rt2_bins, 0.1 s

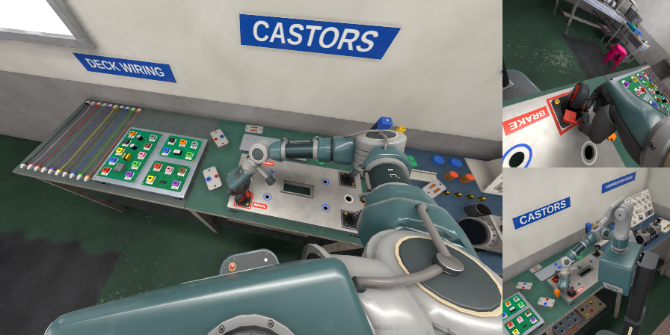R 389 -6 56, -8 1 -100, -27 96 3, 1, tips 18 34 107, 18 57 108, 6 44 71, -10 41 64, -21 39 57. Base. Head -10 60. Camera 126 -9 718, 49 -9 -87, -17 -98 0

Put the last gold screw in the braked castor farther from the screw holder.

0 128 128 126 128 128 128 254 128 128 128 128 128 128 128 128 128 128 128 128 128 128 128 128 128 128 128 128
